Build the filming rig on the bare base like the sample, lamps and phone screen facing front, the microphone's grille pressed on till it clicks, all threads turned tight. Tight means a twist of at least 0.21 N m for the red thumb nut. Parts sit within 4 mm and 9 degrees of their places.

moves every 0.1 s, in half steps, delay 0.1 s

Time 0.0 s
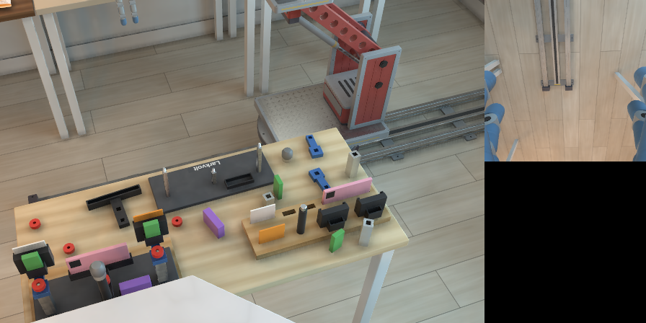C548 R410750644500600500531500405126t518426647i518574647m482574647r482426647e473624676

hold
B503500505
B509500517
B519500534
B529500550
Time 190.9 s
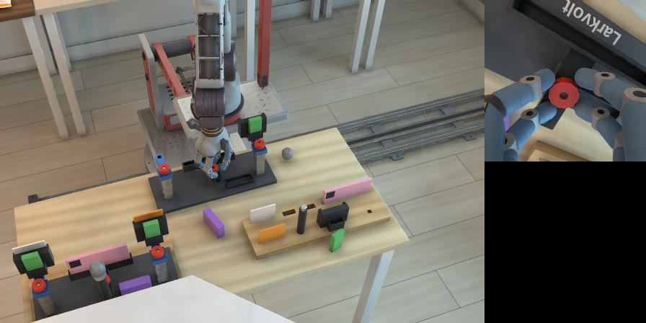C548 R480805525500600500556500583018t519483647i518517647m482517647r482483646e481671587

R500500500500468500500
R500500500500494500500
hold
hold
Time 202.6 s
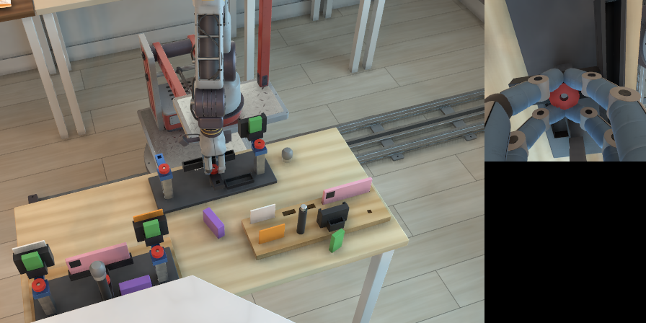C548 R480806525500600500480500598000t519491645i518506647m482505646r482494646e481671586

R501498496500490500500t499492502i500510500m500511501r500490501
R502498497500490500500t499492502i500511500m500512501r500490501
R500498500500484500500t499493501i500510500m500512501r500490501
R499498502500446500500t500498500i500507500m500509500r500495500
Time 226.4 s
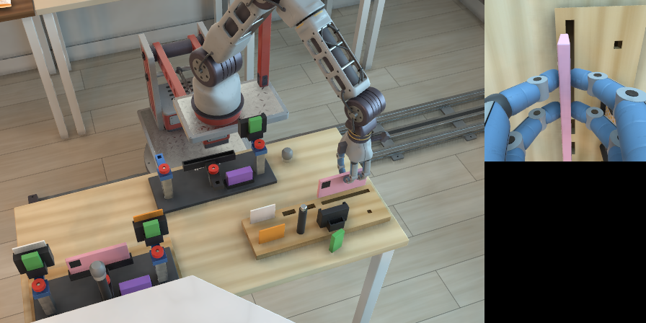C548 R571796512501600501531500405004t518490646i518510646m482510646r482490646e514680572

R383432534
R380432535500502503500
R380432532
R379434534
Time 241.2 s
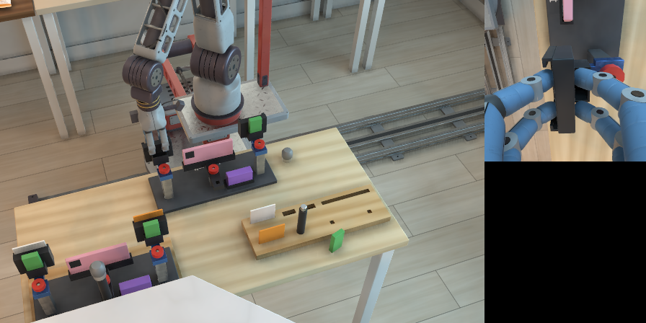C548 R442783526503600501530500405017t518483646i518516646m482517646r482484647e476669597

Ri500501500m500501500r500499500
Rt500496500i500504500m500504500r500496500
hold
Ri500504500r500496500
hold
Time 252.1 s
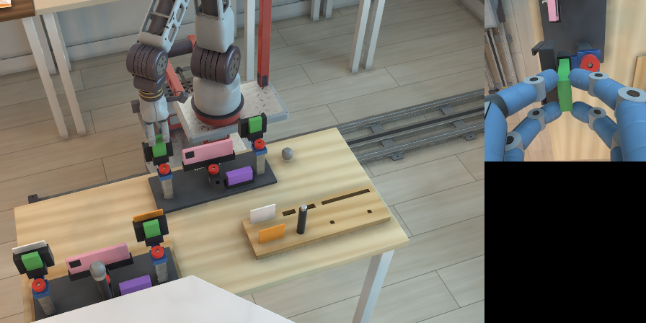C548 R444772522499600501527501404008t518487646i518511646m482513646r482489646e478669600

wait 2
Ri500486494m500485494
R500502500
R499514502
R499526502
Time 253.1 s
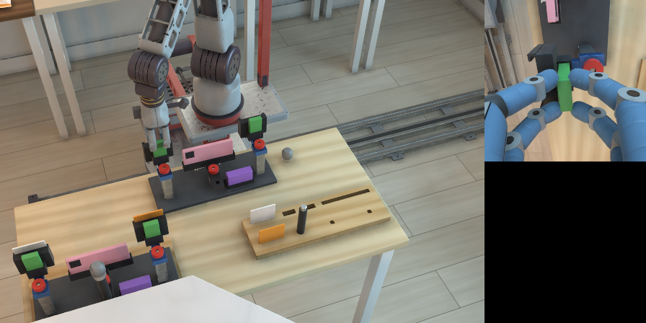C548 R444777522499600501527501404008t518487646i518511646m482513646r482489646e477669598

hold
hold
R500502500t500506498i500493497m500492497r500508497
Rt500501500i500499500m500499500r500501500
Rt500499500i500501500m500501500r500499500
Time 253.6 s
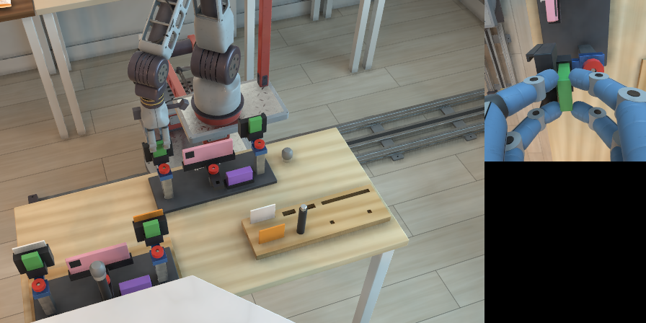C548 R444777522499600501527501404010t518486646i518512646m482514646r482488647e477669598

hold
Rt500499499m500501499r500499499
Rt500499500i500501500
Rt500496500i500504500m500504500r500496500
Rm500503500r500497500
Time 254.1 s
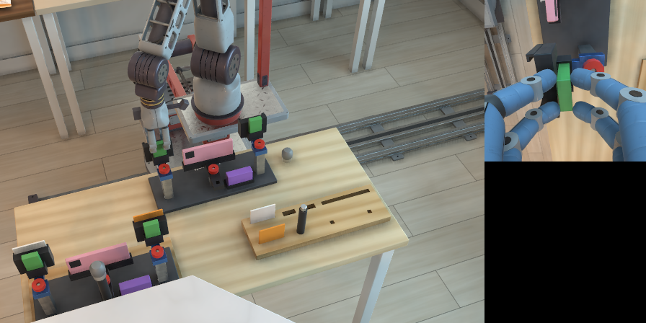C548 R444777522499600501527501404014t518484646i518514646m482516646r482486646e477669598

Rt500498500i500504500r500496500
Ri500503500m500501500r500497500
R500486500
R500468500
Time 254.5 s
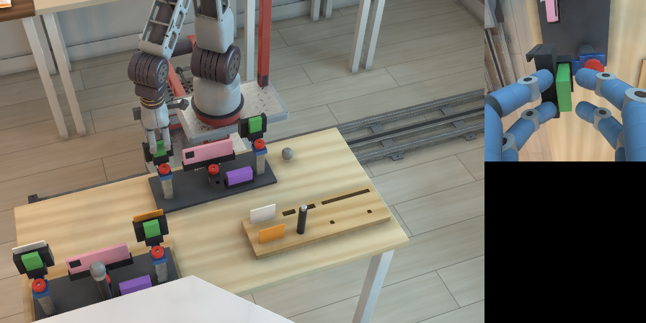C548 R444777522499600501527501404021t518482646i518518646m482518646r482482646e477669598

R505460497i500501500r500499500
R513464490
R538480472t500499500
R566494453
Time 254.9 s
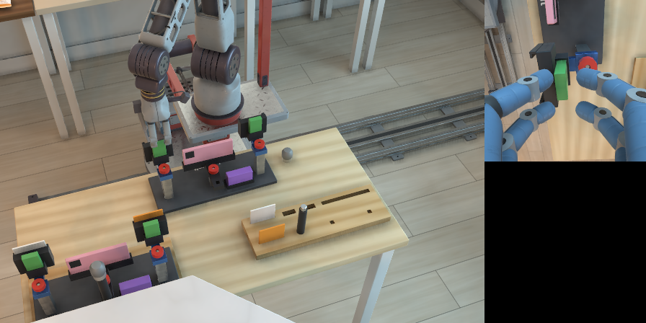C548 R445770521499600501527501404021t518481646i518519646m482518646r482481646e479669601

R590512436
R600520429498498499500
R607528424
R607530424
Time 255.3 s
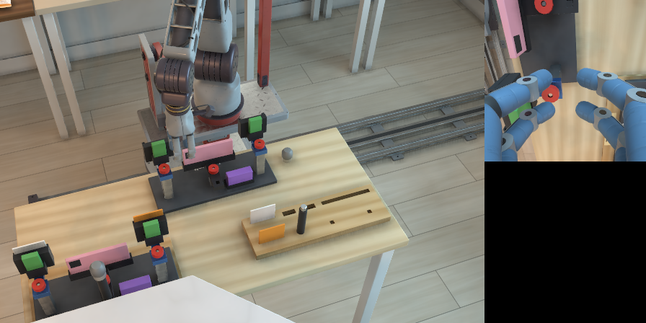C548 R466773506498600501528501404022t518481646i518519646m482518646r482481646e479670591

R608532422500498497500
R607532424
R607534424
R606536426497498498500
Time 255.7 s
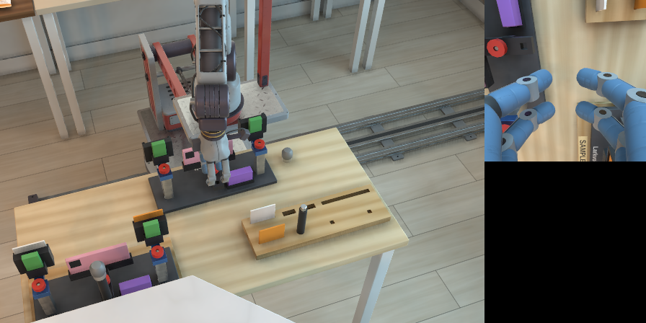C548 R485779493499600501529502404022t518481646i518519646m482518646r482481646e482673579

R606538426
R603540426498498499500
R592544433498498499500
R578544444
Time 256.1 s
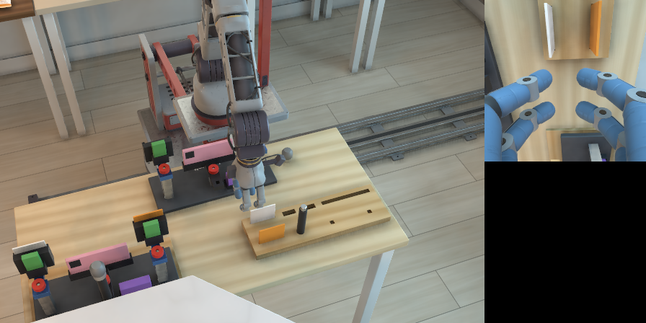C548 R508788476499600501530501405022t518481646i518519646m482518646r482481646e492682558

R553540463
R530534478
R512520492
hold
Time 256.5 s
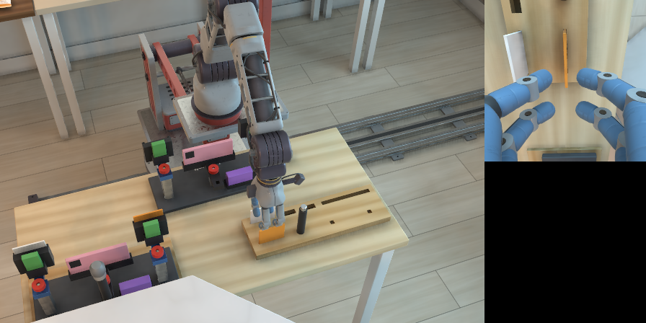C548 R515794471500600500531500405022t518481646i518519646m482518646r482481646e496686552

hold
R509514505
R519530508503500500500
R522546507
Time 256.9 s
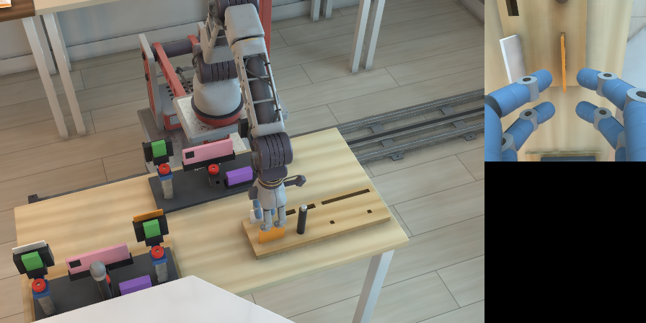C548 R517796471500600500531500405022t518481646i518519646m482518646r482481646e496686551

R513552506
R506544502
R502530501
R500512500
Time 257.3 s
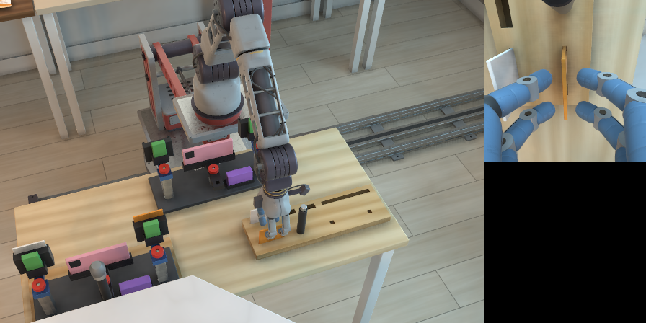C548 R519805472500600501531501405022t518481646i518519646m482518646r482481646e499689547

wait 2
R500500500
hold
Rt500503500i500497500m500498500r500503500
Rt500504500i500495500m500497500r500504500
Rt500504500r500504500
Rt500504500i500495500m500497500r500505500
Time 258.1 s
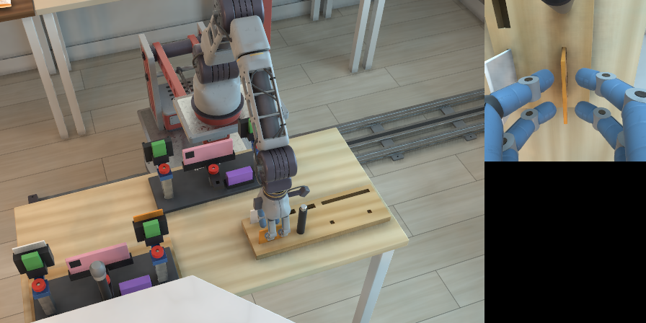C548 R519807472500600501531501405016t518484646i518516646m482516646r482484646e499690547

Rt500504500i500495500m500497500r500505500
Rt500504500i500495500m500497500r500505500
Rt500504500i500495500m500497500r500505500
Rt500504500i500495500m500497500r500505500
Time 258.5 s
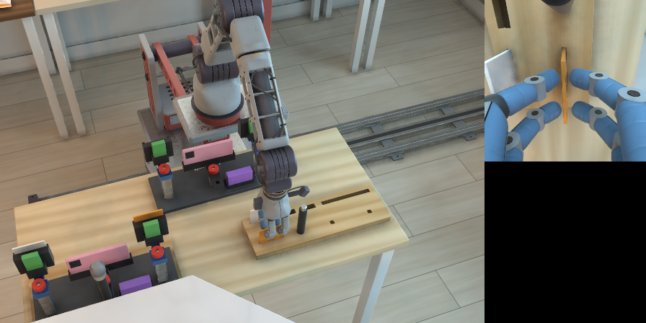C548 R519806472500600501531501405006t518489646i518510647m482513646r482489646e499690547

Rt500504500i500495500m500497501r500505500
Rt500499500i500499500m500497501r500505500
Rt500499500i500500499m500496500r500500499
Rm500494500r500499499
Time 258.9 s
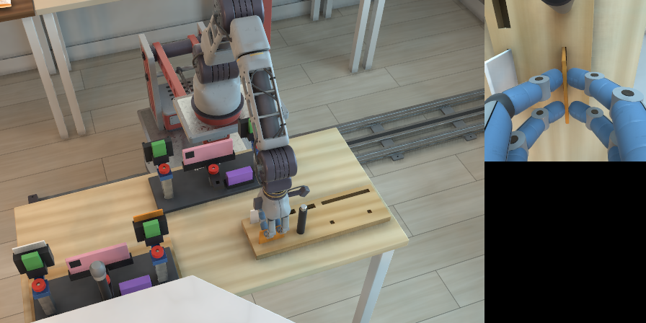C548 R519806472500600501531501405003t518490647i518509647m482510647r482492647e499690547

Rt500504499i500493498m500495498r500506498
Rt500508497i500488495m500491495r500513495
Rt500511496i500483493m500486493r500519492
Rm500485493
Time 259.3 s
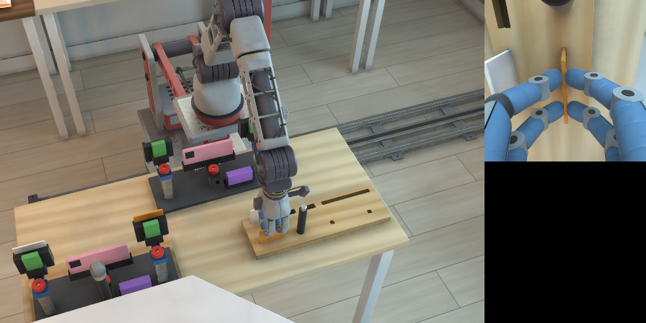C548 R519806472500600501531501405000t518492646i518507647m482508646r482493647e499690547

Rt500509496
Ri500484492
Rr500516492
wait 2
R500480500
R499456502
R498432506
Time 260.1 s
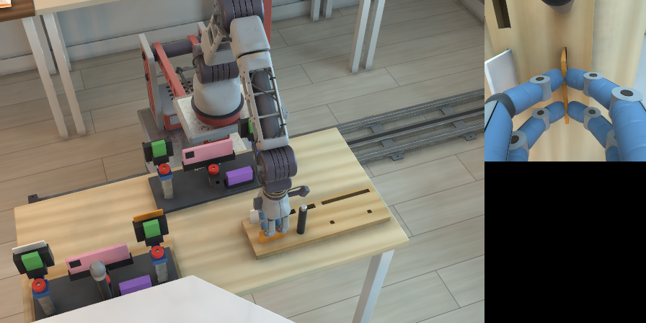C548 R519806472500600501530501405000t518492646i518507647m482508646r482493647e499690547

R496424517
R494418536
R491418559
R488418580
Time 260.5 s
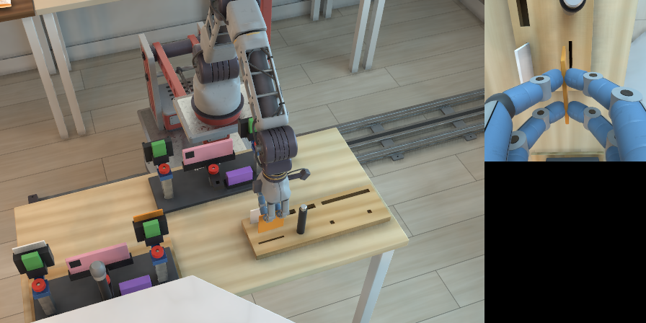C548 R518789477500600501531501405000t518492646i518507646m482508646r482493647e495681560

R484422597500500500500
R481426610
R479432616500500500500
R479436619500500500500
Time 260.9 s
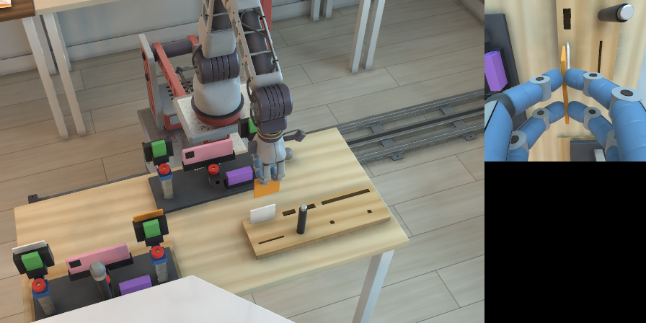C548 R515773497500600500531500405000t518492646i518507646m482508646r482493647e489672583

R481440620
R482440622500500500500
R479442622
R478448623
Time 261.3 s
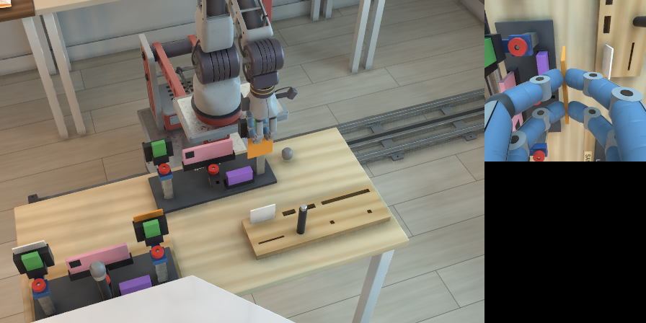C548 R512763518500600499531499405000t518492646i518507646m482508646r482493647e483669603

R479456619
R484472607
R486488591500500500500m500486493
R488512567
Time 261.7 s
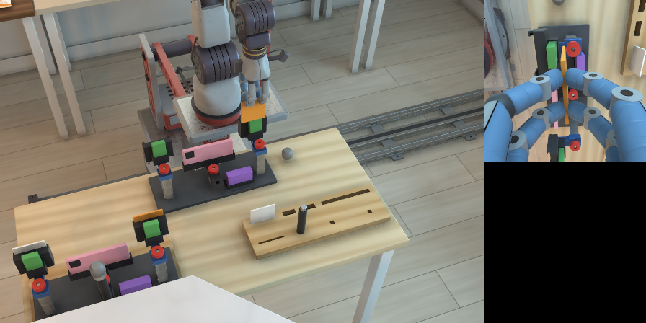C548 R508753544500600499531499405000t518492646i518507646m482508646r482493647e471672632

R492528545
R498538522
R500534510
R500522500
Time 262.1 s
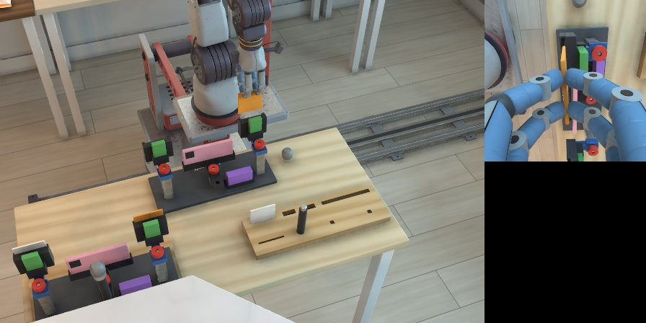C548 R507759552500600499531498405000t518492646i518507646m482508646r482493647e468674637

hold
hold
Rt500510495m500487494
hold
R501500498503500500500
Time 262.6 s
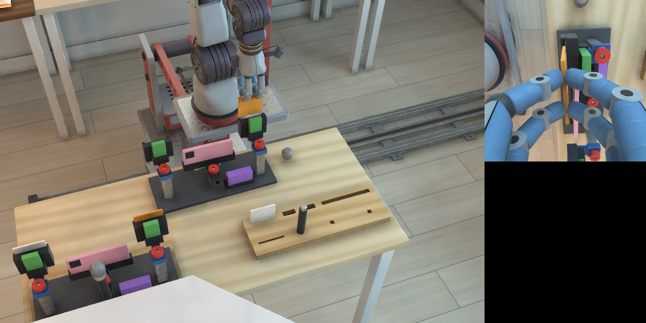C548 R507761552500600499531499405000t518492646i518507646m482508646r482493647e468674636

R504500498507504498500
R505500497507506498500
R504500498
hold
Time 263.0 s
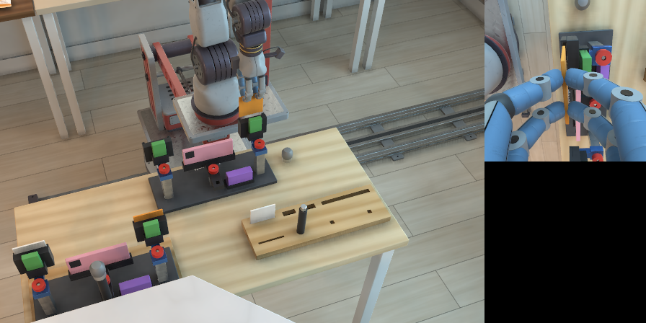C548 R507761552502600502528502404000t518492646i518507646m482508646r482493647e470673634

hold
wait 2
R500504503499500502500
R500506503
R502508501
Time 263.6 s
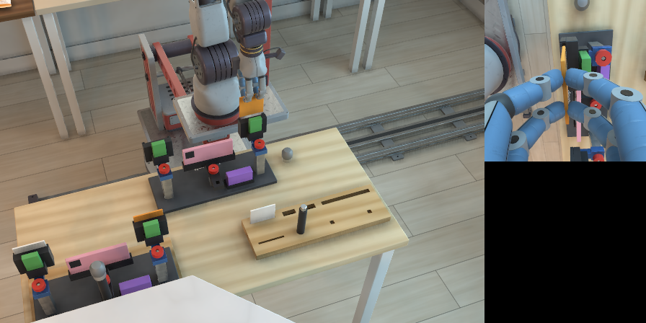C548 R508761552501600502528502404000t518492646i518507646m482508646r482493647e469673634

R500510500
R500512500
R500512500
R500510500
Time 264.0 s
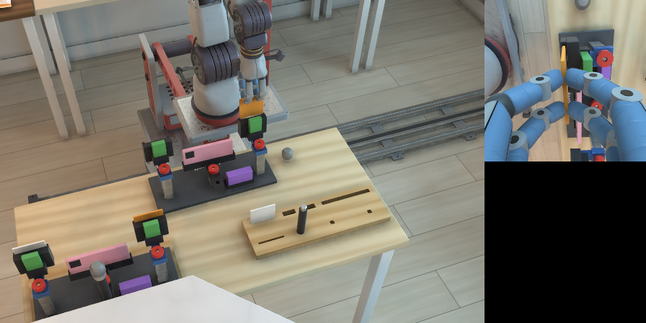C548 R508763552501600502528501404000t518492646i518507646m482508646r482493647e470673633

R500508500
hold
hold
hold
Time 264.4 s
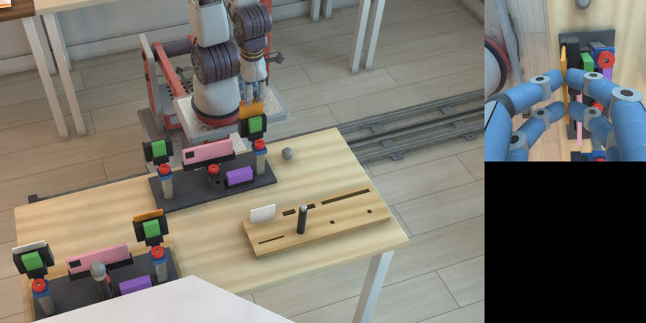C548 R508765552501600502528502404000t518492646i518507646m482508646r482493647e470673633

hold
hold
R500520500498500499500
R502542501i500483491
R502552501
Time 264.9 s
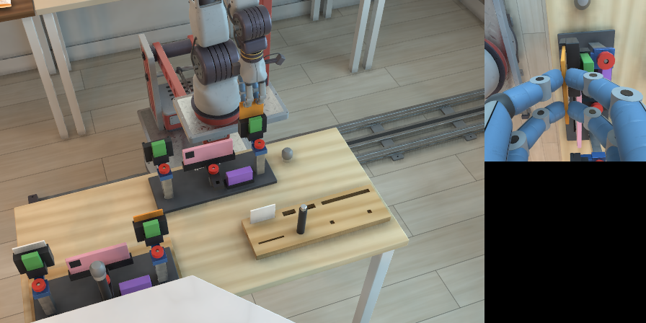C548 R508769552501600501528501404000t518492646i518507646m482508646r482493647e470672632

R500546500
R500534500m500488495
R500522500
hold
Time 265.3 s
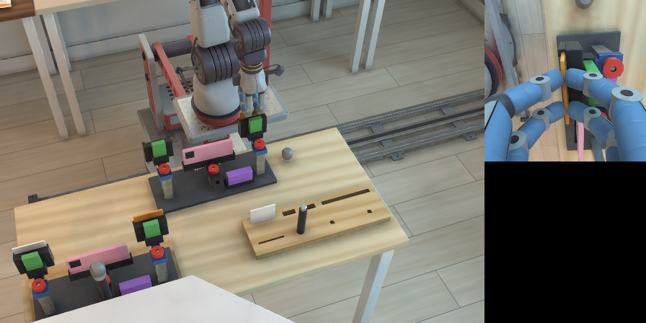C548 R508776552501600501528501404000t518492646i518507646m482509647r482494647e472671629

R500502500
R500500500
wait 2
Rt500505498i500491497m500494498r500508497
R500502500t500501500i500499500m500499500r500501500
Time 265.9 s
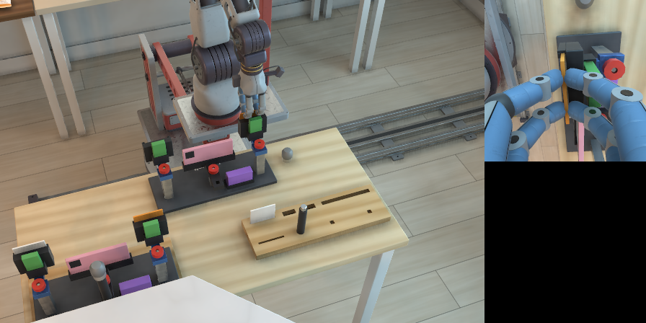C548 R508776552501600501528501404000t518492646i518507646m482509647r482493647e472671629

Rt500499500i500501500m500501500r500499500
hold
Rt500499499i500500499m500501499r500499499
Ri500501499
Rt500495500i500505500m500505500r500495500
Ri500506500m500504500r500494500
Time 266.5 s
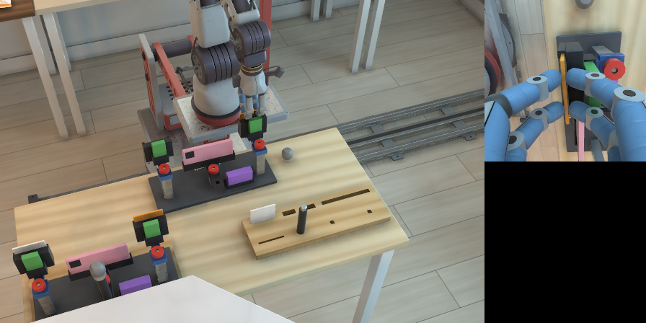C548 R508777552501600501528501404003t518489646i518509646m482511646r482491647e472671629

Rt500497500
Rm500501500
Rr500499500
hold
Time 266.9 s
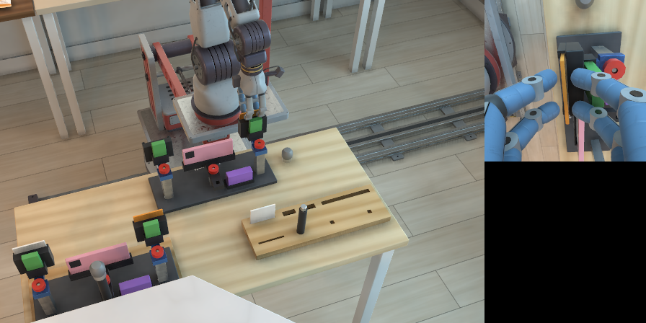C548 R508776552501600501528501404012t518485646i518514646m482514646r482486647e472671629

R500498500t500498500i500504500m500502500r500498500
R500486500t500495500i500508500m500506500r500494500
R503470500t500494500m500506500r500494500
R520460498
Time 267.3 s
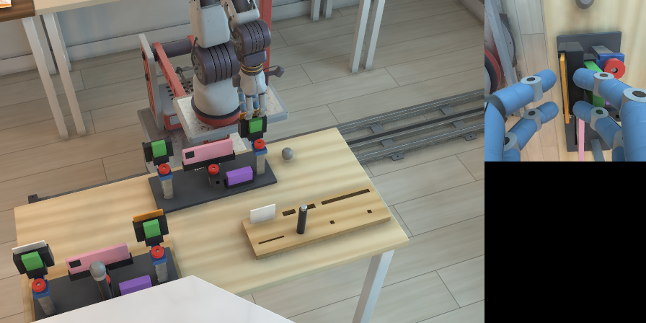C548 R508775552501600501528501404020t518482646i518519646m482518646r482482647e471672630

R542460495i500501500
R567462492499500502500m500501500
R583466489
R582488491
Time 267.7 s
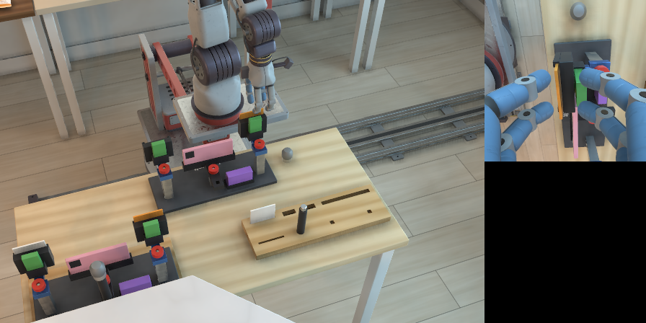C548 R515768551501600501528500404026t518479646i518521646m482520647r482479647e470671627

R567514492
R547550496500500500500
R529580495
R515608497
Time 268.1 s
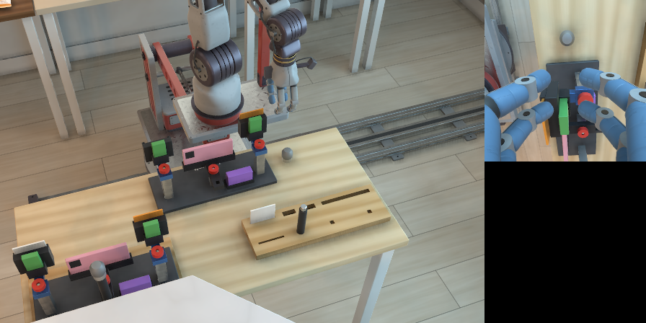C548 R529769550500600500528500404026t518479646i518521646m482521647r482479647e474669617

R506622499
R500618500
R500602500
R500572500
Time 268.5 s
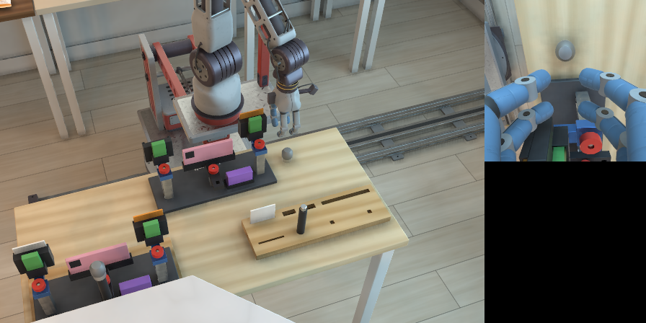C548 R531795549500600501528501404026t518479646i518521646m482521647r482479647e487669601

R500546500
R500522500
hold
hold
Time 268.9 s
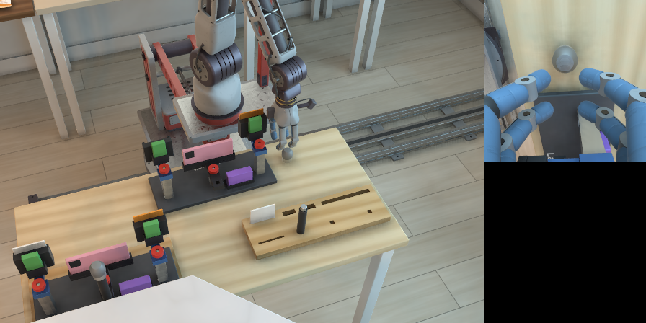C548 R531804549500600500528500404026t518479646i518521646m482521647r482479647e491670597

hold
R513516506
R527536508
R525556507
R513562503498500499500
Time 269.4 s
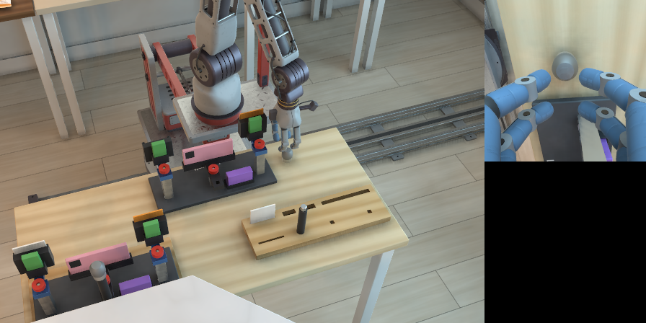C548 R534808550500600500528500404026t518479646i518521646m482521647r482479647e496671592

R504554501
R502536501
R500518500
hold
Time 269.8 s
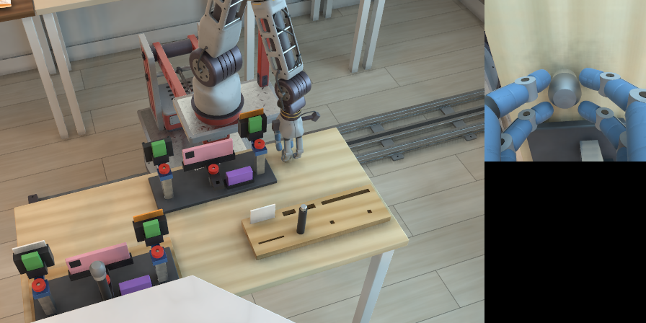C548 R535818550500600500528500404026t518479646i518521646m482521647r482479647e502673586

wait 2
Rt500502500i500497500m500497500r500503500
Rt500504500i500496500m500495500r500505500
Ri500496500m500495500r500505500
Rt500504500i500496500m500495500r500505500
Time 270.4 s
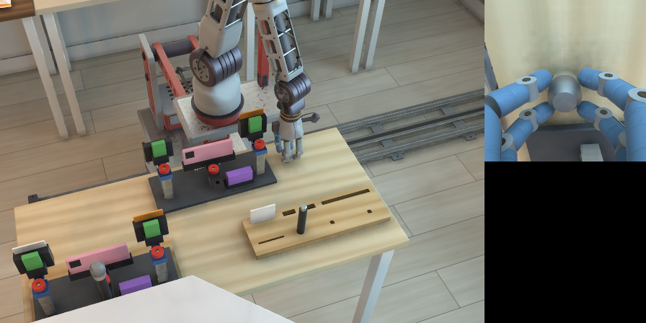C548 R535818550500600499528499404020t518482646i518518646m482518647r482483647e502673586

Rt500504500i500496500m500495500r500505500
Rt500504500i500496500m500495500r500505500
Rt500501500i500497499m500497499r500503499
Rt500506497i500490496m500489495r500510495
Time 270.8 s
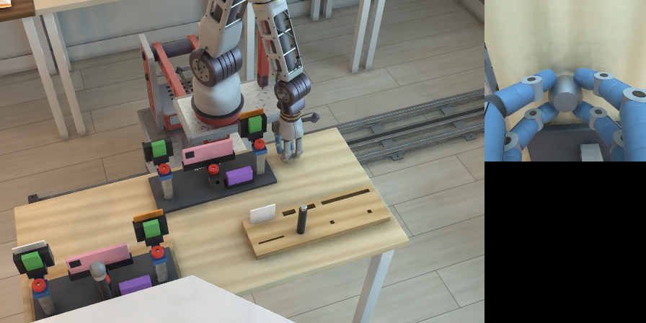C548 R535818550500600499528499404015t518485647i518516647m482514647r482486647e502673586

Rt500511495i500483493m500483492r500517492
Rt500513494i500482492m500481491r500519491
Rm500484492r500517492
Rm500484493
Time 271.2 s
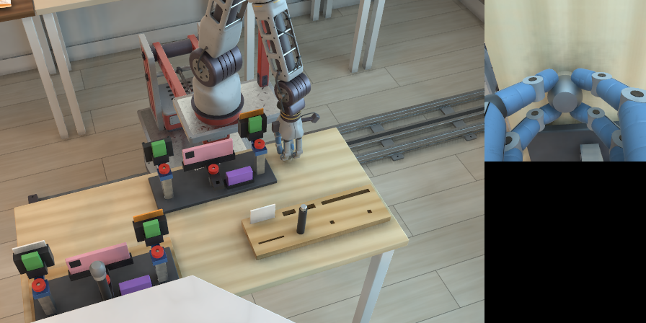C548 R535818550500600499528499404010t519487645i518513646m482511645r482489645e502673586

Rt499511496
Rr500516493
hold
R500498500
R500486497
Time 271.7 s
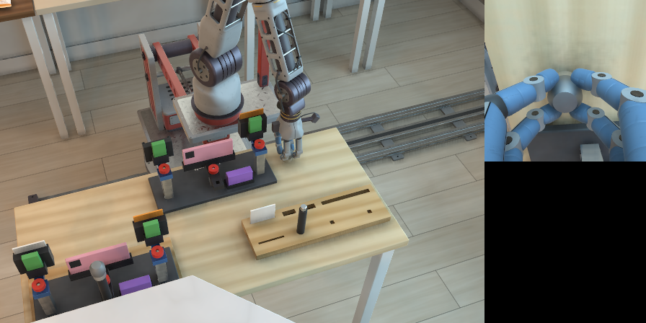C548 R535818550500600499528499404010t519487646i518513646m482511645r482489645e502673586

R500472490
R502456466
R504448437
R506440410
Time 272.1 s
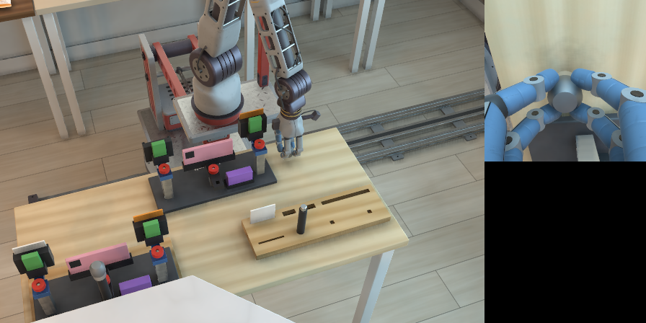C548 R535813548500600499528499404010t519487646i518513646m482511645r482489645e499672588

R506436393
R508434384
R508436381500500500500
R507438383
